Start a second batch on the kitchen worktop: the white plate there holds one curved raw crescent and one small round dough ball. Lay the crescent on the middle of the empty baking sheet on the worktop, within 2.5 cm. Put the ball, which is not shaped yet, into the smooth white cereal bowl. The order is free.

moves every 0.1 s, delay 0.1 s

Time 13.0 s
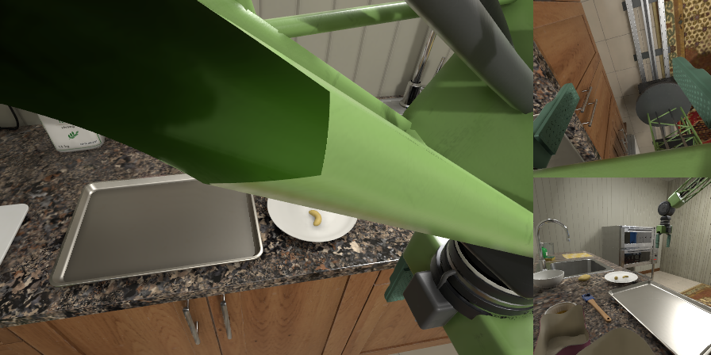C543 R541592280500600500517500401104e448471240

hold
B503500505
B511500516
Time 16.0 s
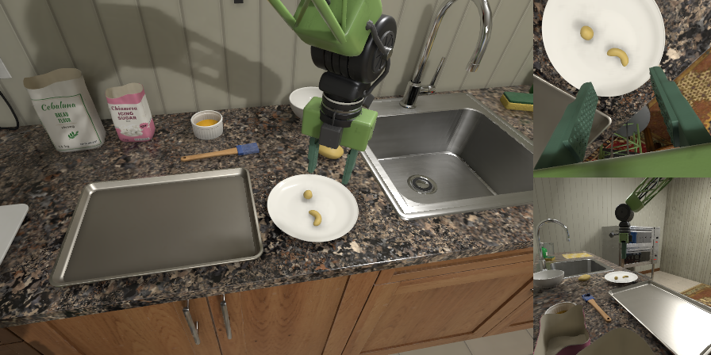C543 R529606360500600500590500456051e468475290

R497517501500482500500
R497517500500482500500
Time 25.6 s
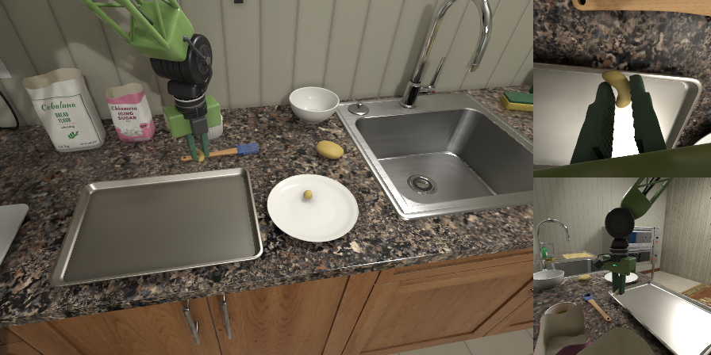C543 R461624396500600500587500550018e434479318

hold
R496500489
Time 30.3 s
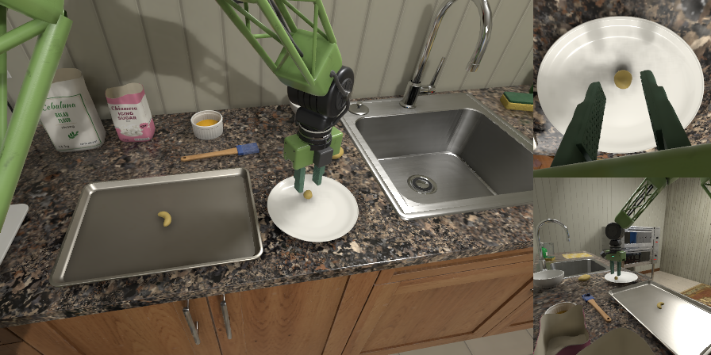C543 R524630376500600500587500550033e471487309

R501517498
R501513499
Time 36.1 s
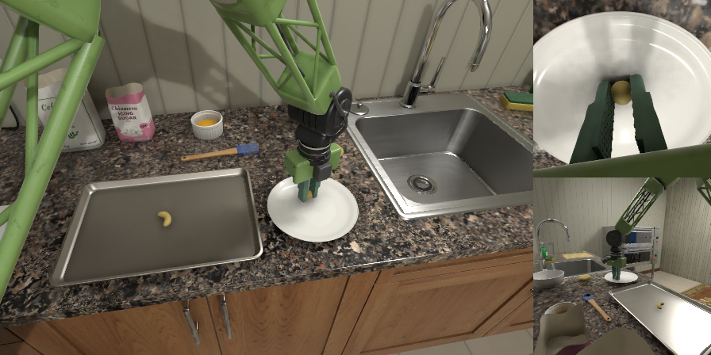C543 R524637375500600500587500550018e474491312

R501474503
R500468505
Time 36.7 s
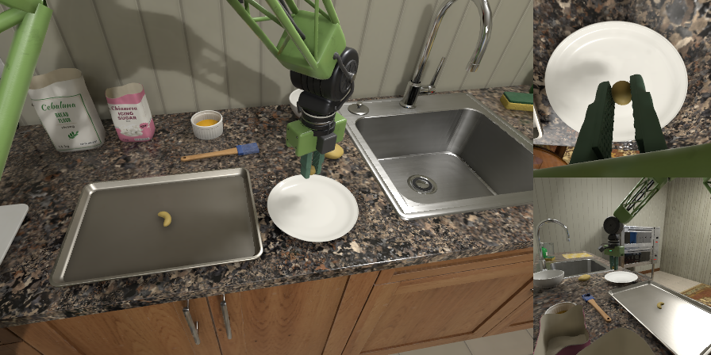C543 R524621379500600500587500550018e469485308

hold
hold
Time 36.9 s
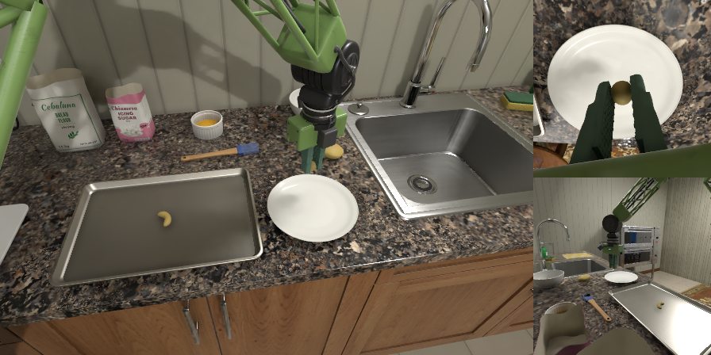C543 R525619380500600500587500550018e468485308

R501499512
R503498527
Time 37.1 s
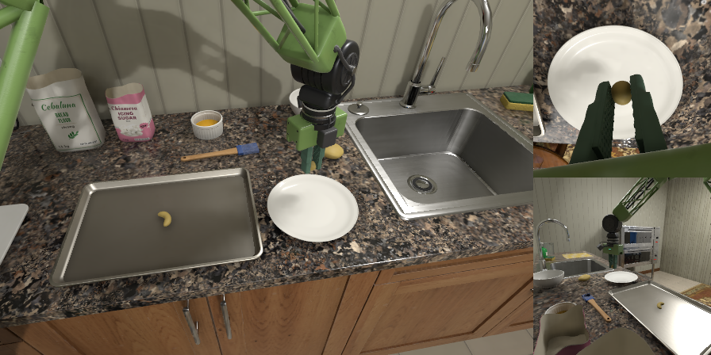C543 R524620380500600500587500550018e468485308

R504498540
R505496547
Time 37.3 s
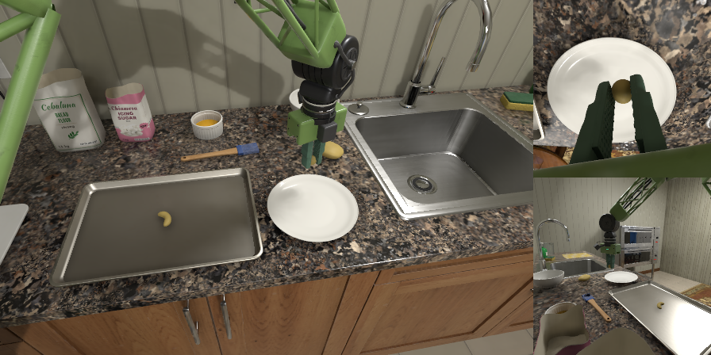C543 R525619385500600500587500550018e469487311

R506497552
R506500554
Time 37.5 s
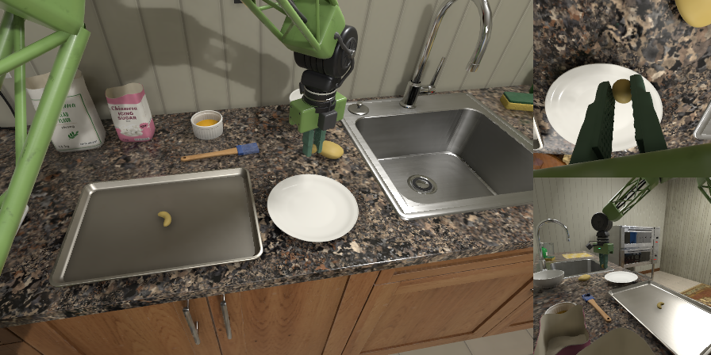C543 R527618395500600500587500550018e470492317

R506500553
R505500553
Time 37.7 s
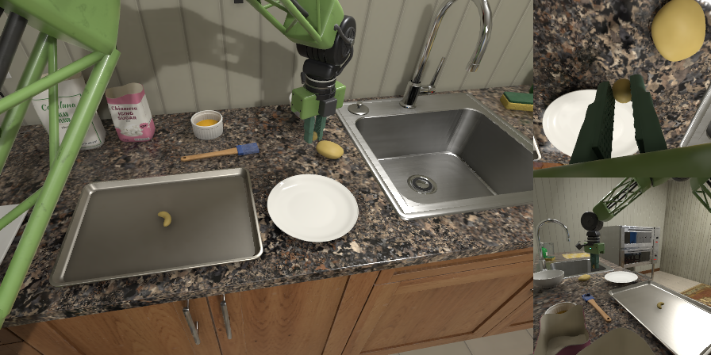C543 R528618407500600499587500550018e472498324

R505501553
R505501553
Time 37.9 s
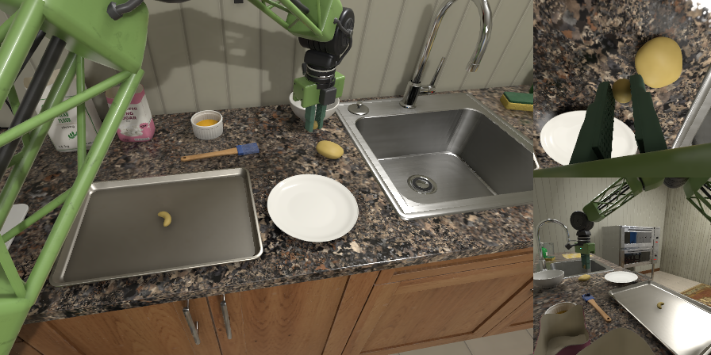C543 R530618419500600499587501550018e473506331

R505501553
R505501551
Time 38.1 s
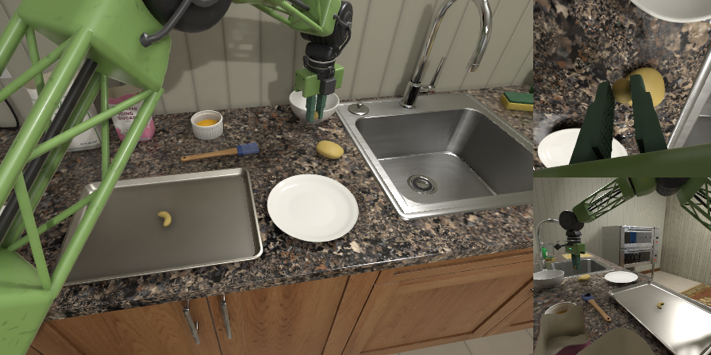C543 R532618431500600499587501550018e474514339

R505501545
R504500535
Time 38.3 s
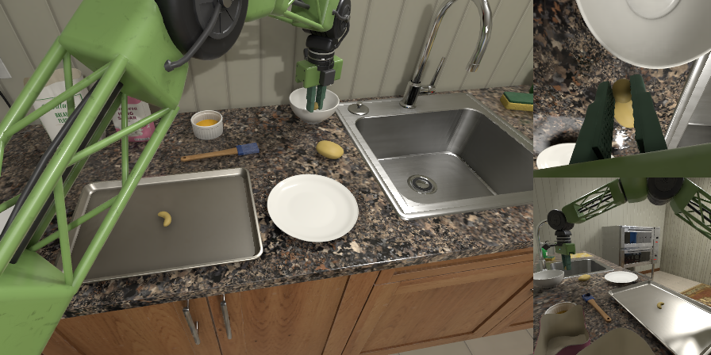C543 R533618442500600499587501550018e476524346

R502500519
R501500506
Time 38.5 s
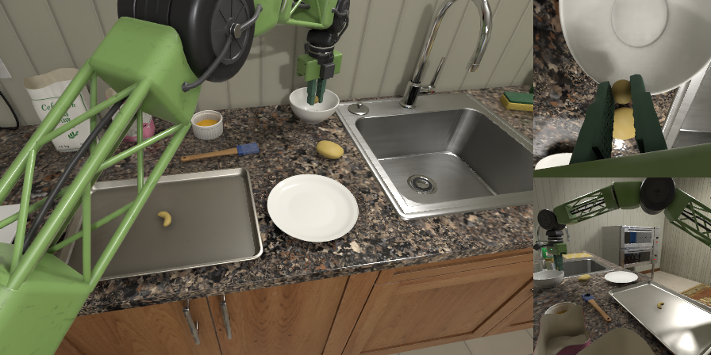C543 R534618450500600499587501550018e477533352

hold
hold
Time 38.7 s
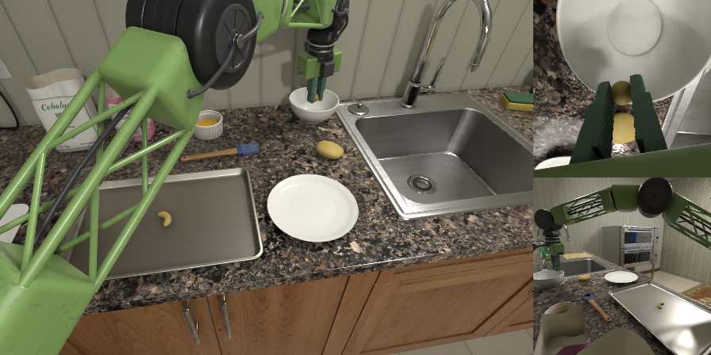C543 R534618452500600500587500550018e477535353

hold
hold
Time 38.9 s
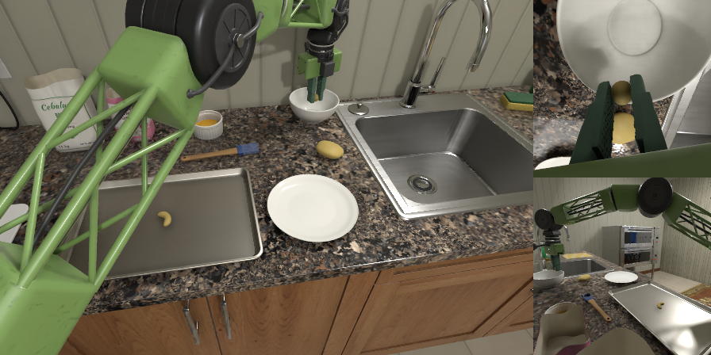C543 R534618452500600500587500550018e477535353

R501501500
hold
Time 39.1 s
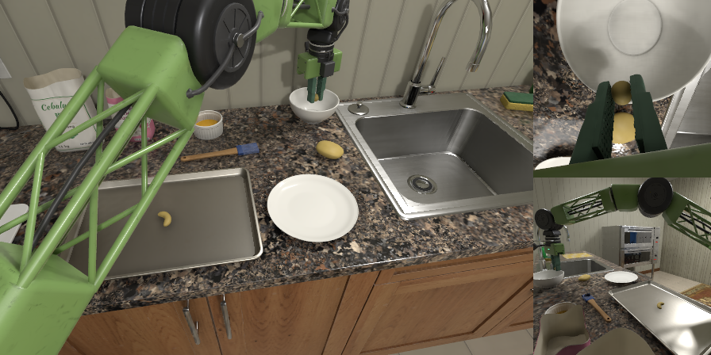C543 R534618452500600500587500550018e477535353

R501500500
hold
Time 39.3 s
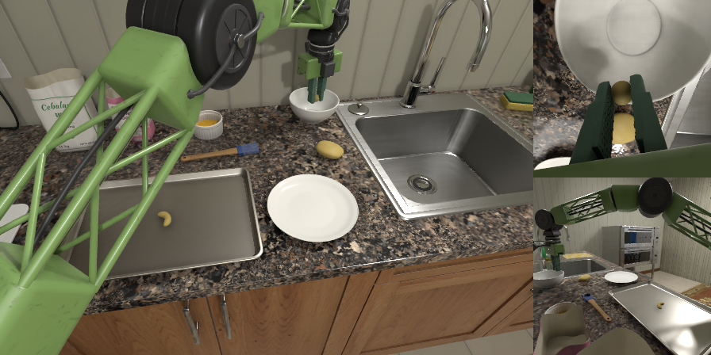C543 R535618452500600500587500550018e478535353

hold
hold
R500507506
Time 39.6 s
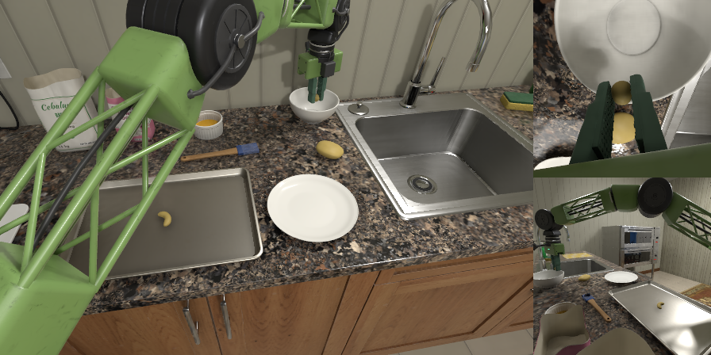C543 R535618452500600500587500550018e478535353

R501515513
R501524519
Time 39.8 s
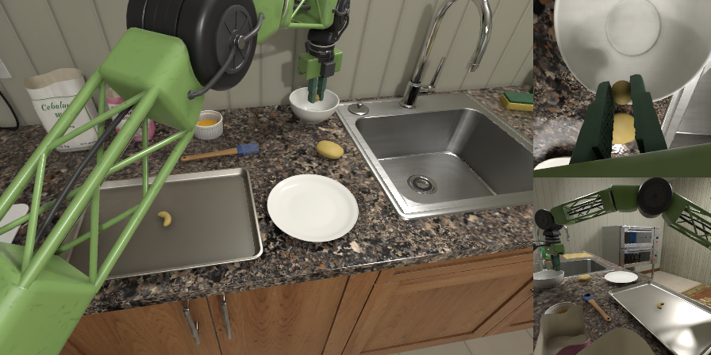C543 R535619452500600500587500550018e478536354

R501525520
R501527517
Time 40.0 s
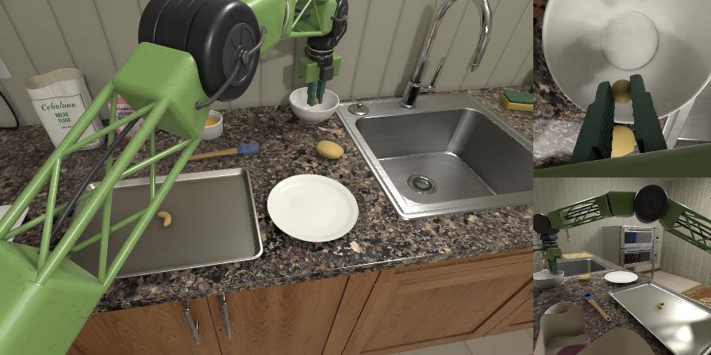C543 R535624456500600500587500550018e479543357

R501527512
R500520506
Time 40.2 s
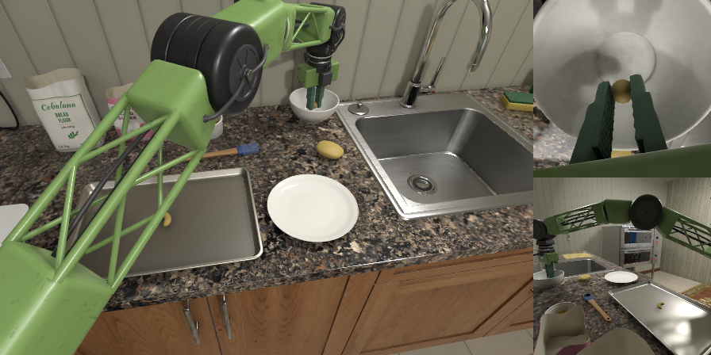C543 R536630460500600500587500550018e480550361

R500513503
R500506500
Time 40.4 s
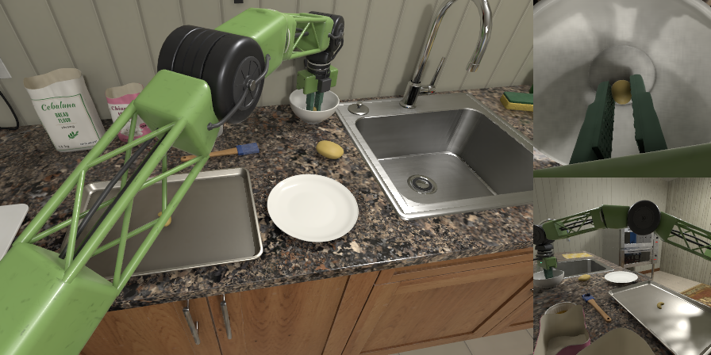C543 R536635462500600500587500550018e480554362

R500504500500500500509
hold
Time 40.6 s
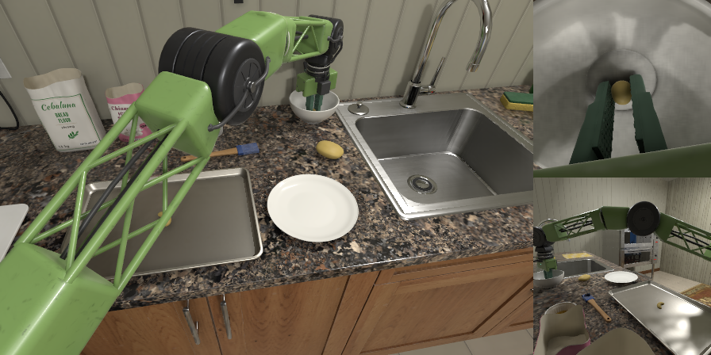C543 R536636462500600500587500550018e480555362

hold
hold
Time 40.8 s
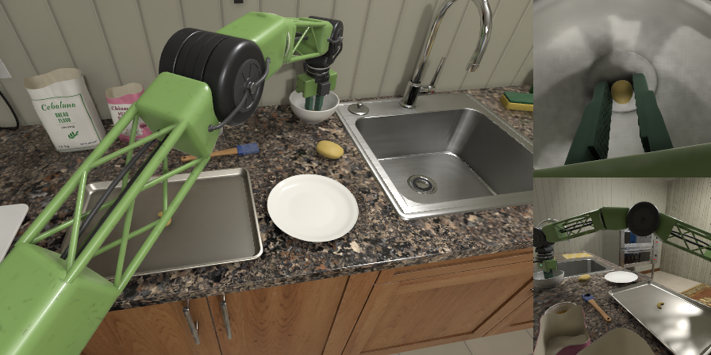C543 R536637462500600500587500550028e480555363

hold
hold
R500491500
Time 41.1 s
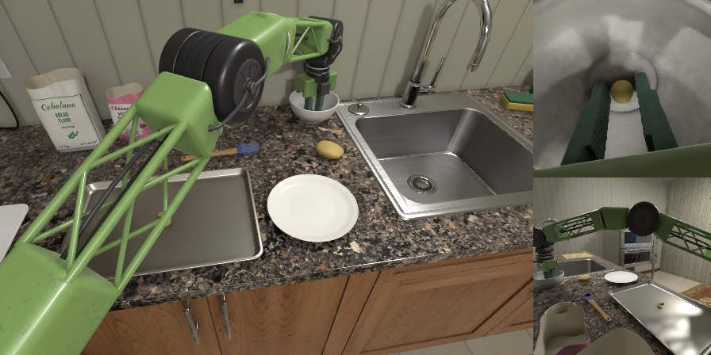C543 R536637462500600500587500550027e480555363

R500482499
R499474492
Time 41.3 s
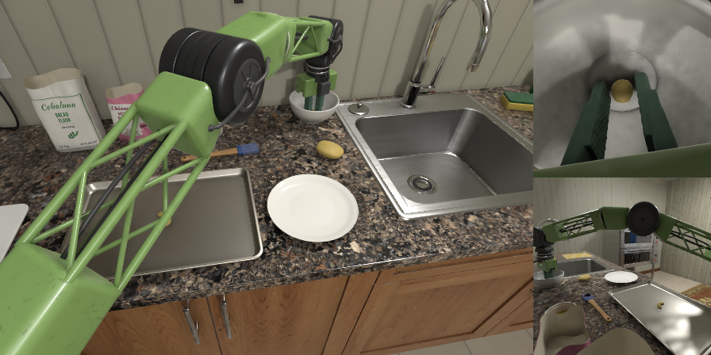C543 R536635462500600500587500550027e480554362

R499471485
R499467476
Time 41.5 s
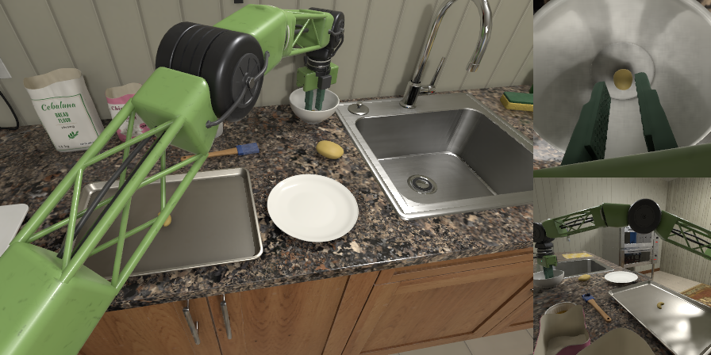C543 R536630461500600500587500550027e480551361

R499470470
R498476463
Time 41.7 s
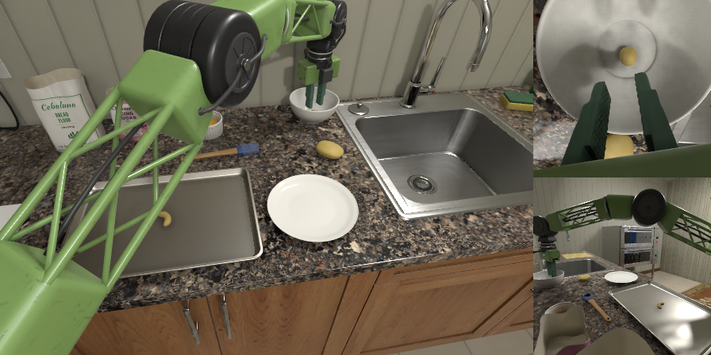C543 R535623456500600500587500550027e479542357

R498485460500500500521
R498491458
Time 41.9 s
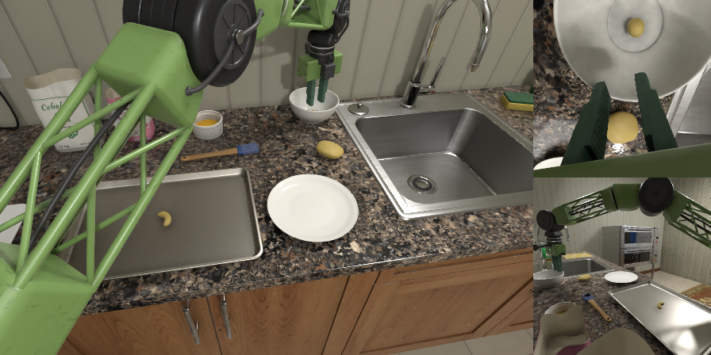C543 R534618448500600500587500550027e477531350

R498493459500500500532
R498494466
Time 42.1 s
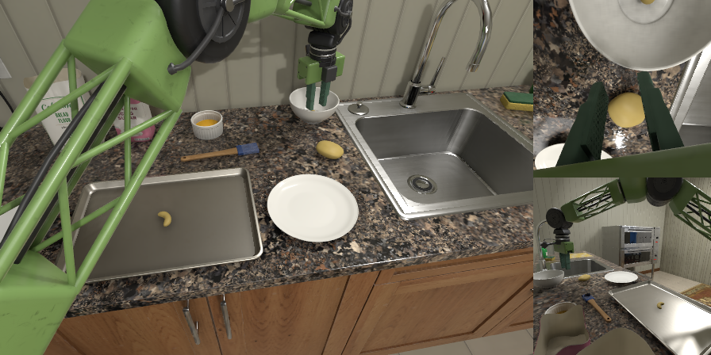C543 R534616439500600500587500550038e476521343

R499496475
R500499487
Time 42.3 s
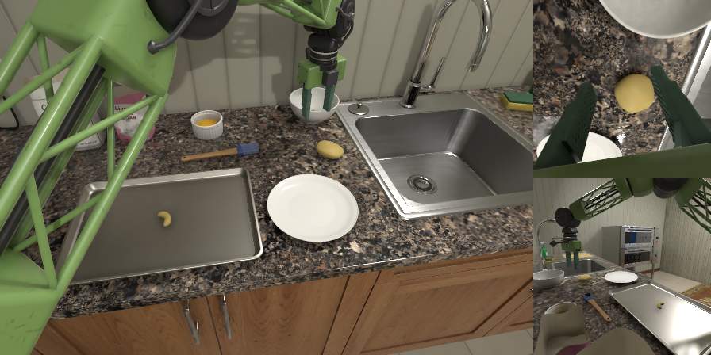C543 R533614431500600501587499550060e475513338

hold
hold
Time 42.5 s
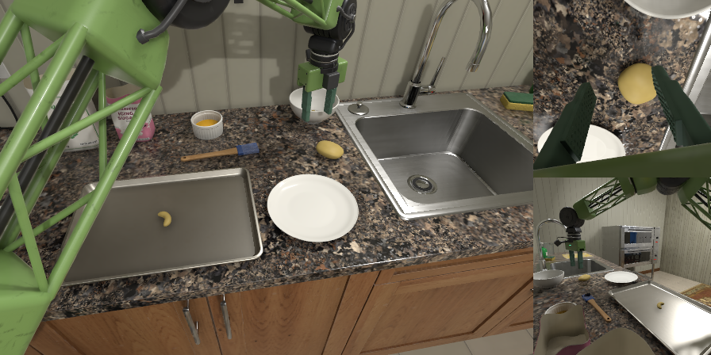C543 R533614427500600501587499550060e474511336

hold
hold
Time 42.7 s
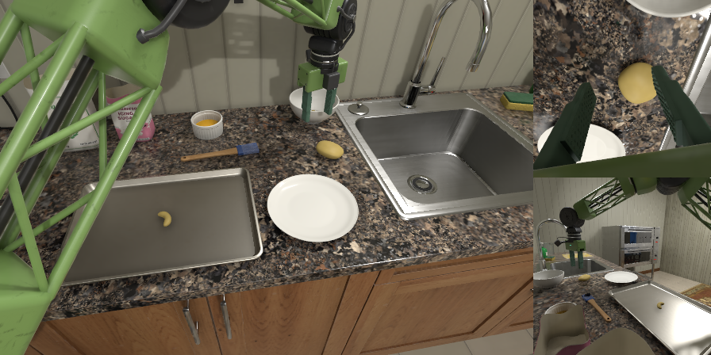C543 R533614427500600500587500550060e474511336

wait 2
R499500501
hold
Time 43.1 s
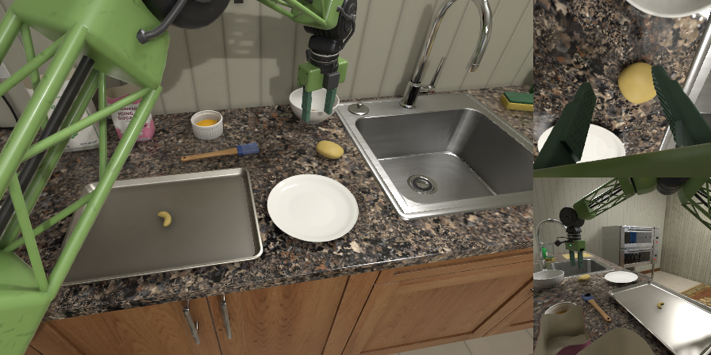C543 R533614427500600500587500550060e474511336

hold
hold
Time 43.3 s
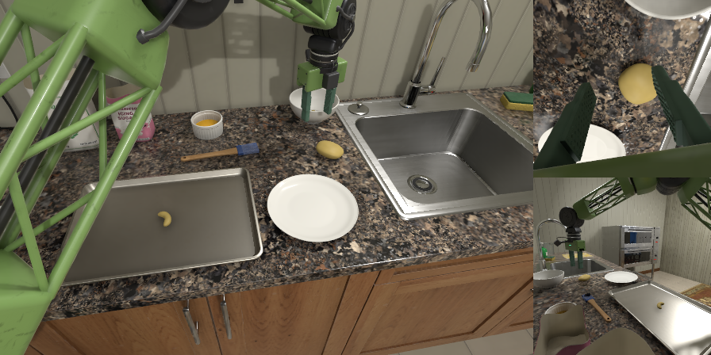C543 R533614428500600500587500550060e474511336

hold
hold
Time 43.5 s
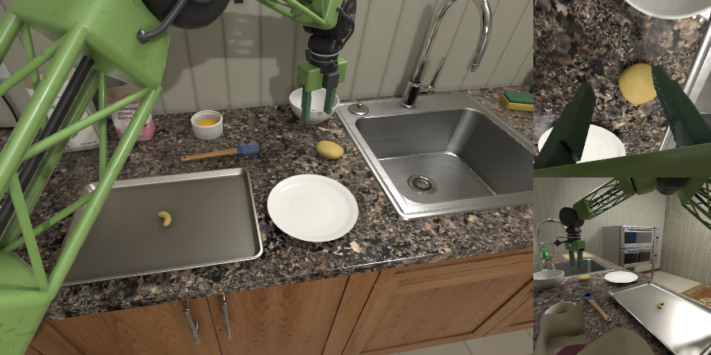C543 R533614428500600500587500550060e474511336

hold
hold
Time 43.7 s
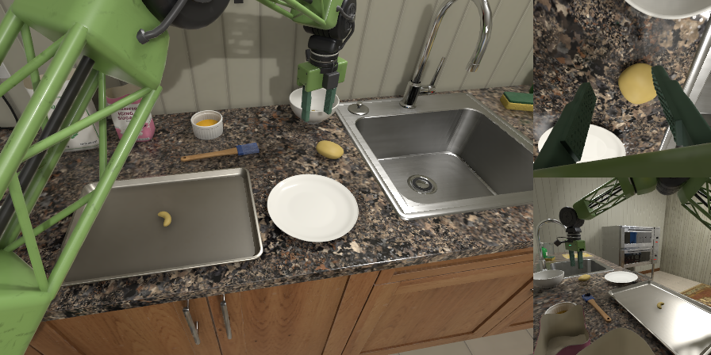C543 R533614428500600500587500550060e474511336

hold
hold
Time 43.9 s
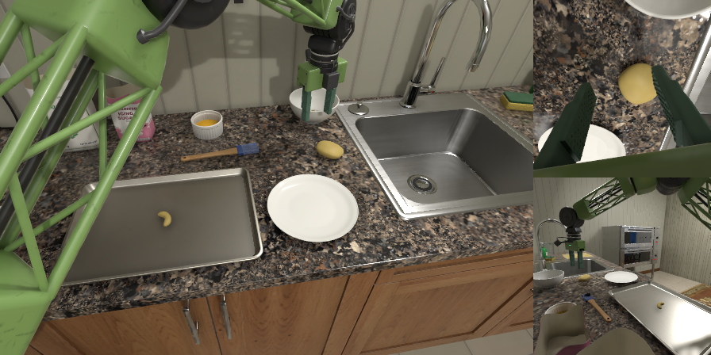C543 R533614428500600500587500550060e474511336

done
